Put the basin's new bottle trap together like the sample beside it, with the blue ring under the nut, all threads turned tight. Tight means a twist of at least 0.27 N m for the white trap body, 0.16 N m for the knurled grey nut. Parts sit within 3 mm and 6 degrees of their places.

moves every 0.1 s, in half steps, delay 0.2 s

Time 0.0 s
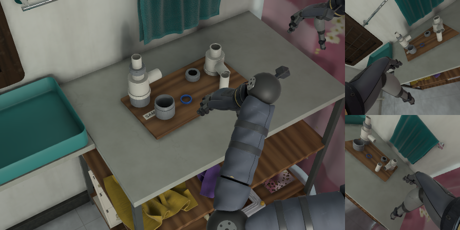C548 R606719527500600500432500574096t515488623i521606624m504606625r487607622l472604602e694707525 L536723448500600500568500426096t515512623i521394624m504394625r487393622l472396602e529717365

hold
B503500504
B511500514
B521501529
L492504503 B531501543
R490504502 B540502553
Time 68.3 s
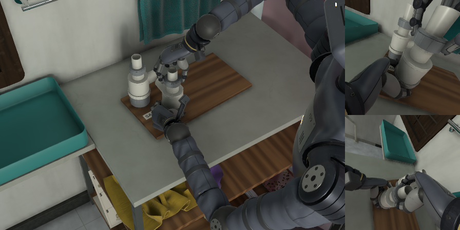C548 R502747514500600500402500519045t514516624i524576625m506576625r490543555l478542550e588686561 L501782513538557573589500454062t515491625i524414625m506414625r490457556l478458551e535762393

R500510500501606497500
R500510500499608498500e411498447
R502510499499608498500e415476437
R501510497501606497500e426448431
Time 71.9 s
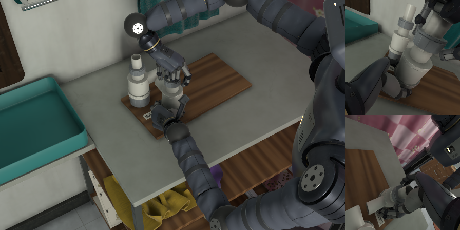C548 R502748515499600499597501478062t515508625i523585625m506585625r490541565l478540559e549682536 L501782514538557573589500454062t516491625i524414625m506414625r490457556l478458551e535762393

R502498499502396499500r500499501l501499501
R500500500500396500500
R501500502500396500500e522470513
R501500502500396500500
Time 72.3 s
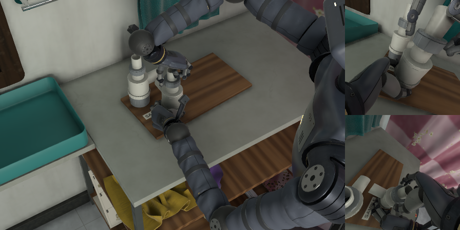C548 R502747514500600500584500555062t515508625i523585625m506585625r490540566l479539560e548675531 L501782514538557573589500454062t516491625i524414625m506414625r490457556l478458551e535762393

R500498500500396500500
R500500500500396500500
R500500500500396500500
R500500500500398500500
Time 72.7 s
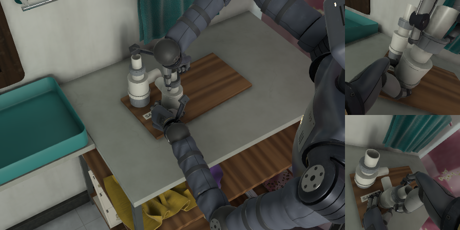C548 R502748515500600500519500598062t515508625i523585625m506585625r490540566l479539560e554669536 L501782514538557573589500454062t516491625i524414625m506414625r490457556l478458551e535762393

R500500500500398500500
R500498500500396500500e585526563
R502500499500396500500t500503500i500495500m500495500
R501500502498396501500
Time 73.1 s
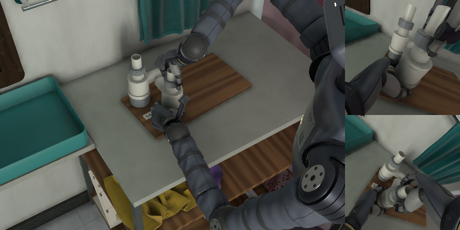C548 R502748515501600500443500582062t515508625i523585625m506585625r490540566l479539560e568668547 L501782514538557573589500454062t516491625i524414625m506414625r490457556l478458551e535762393

R499498503499416503500t500503500i500495500m500495500
R499498503499458503500t500503500i500495500m500495500
Rt500504500i500495500m500495500
R497500499500500500500i500495500m500498500
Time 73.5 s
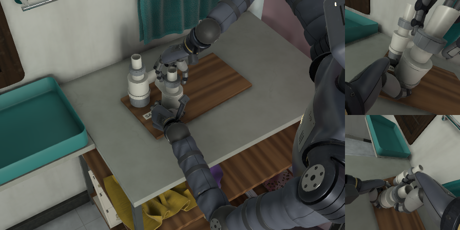C548 R502747515500600500403500523055t515511625i523580625m506581625r490540566l479539560e586675558 L501782514538557573589500454062t516491625i524414625m506414625r490457556l478458551e535762393

Rt500500499i500499500
Rt501515498i499493499m500493498r500500499l500500498
Rt502531493i499486497m500485495r500500497l500500497
R500500500500520500500t504542487i498479495m499479493l501500497e489514500
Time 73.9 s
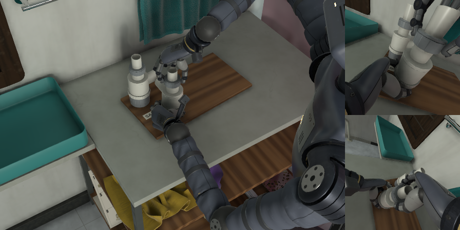C548 R501747514500600500402500518050t515512625i524577626m506578626r490540566l479539560e587675558 L501782514538557573589500454062t516492625i524414625m506414625r490457556l478458551e535762393

R502500499499562498500i498479495r500500497l501500497
R502500499499594498500t505542486i498477494m499477492r500500497
R499500498500604500500m500477493r500500497l500500498
R499500498502606499500i497477494r500500497l500500498
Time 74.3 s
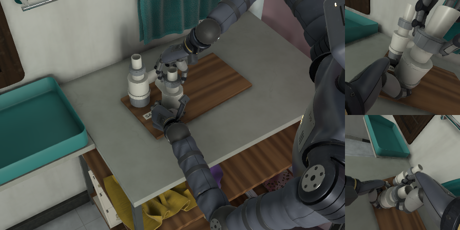C548 R502748515500600500405500530046t514516624i524576625m506577625r490540563l479539557e583676557 L501782514538557573589500454062t516492625i524414625m506414625r490457556l478458551e535762393

R500500500502606499500e414490444
R500500500502606499500r500501497l500501498e421492441
R502500499500606500500
R502500499499606498500e444506450
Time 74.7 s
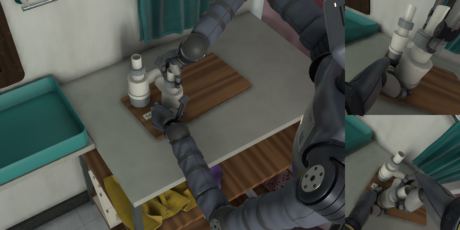C548 R502748515500600499453500588045t514516624i524576625m506576625r491540560l479539554e565674547 L501782514538557573589500454062t516492625i524414625m506414625r490457556l478458551e535762393

R502500499499604498500r499501499l500501499e451490447
R500500500502604499500e460492453
R500500500500604500500
R500500500500604500500r500501499l500501499
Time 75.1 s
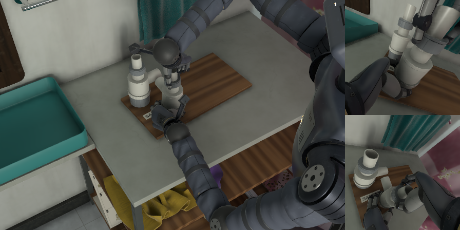C548 R502748515500600499540501592045t515516624i524576625m506576625r490541557l479540552e552674536 L501782514538557573589500454062t516492625i524414625m506414625r490457556l478458551e535762393

R500500500500604500500
R502500499500604500500
R502500499500604500500e510516516
R500500500500604500500
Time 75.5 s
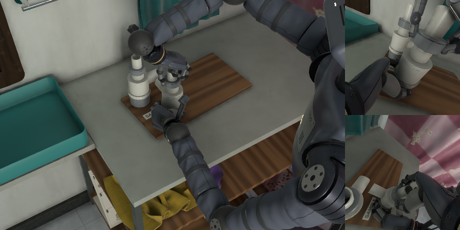C548 R502748514500600500594500535045t515516624i524576625m506576625r490542556l478542551e547678532 L501782514538557573589500454062t516492625i524414625m506414625r490457556l478458551e535762393

R500500500500604500500
R502500499500604500500
R501500502500604500500
R500500500498604501500
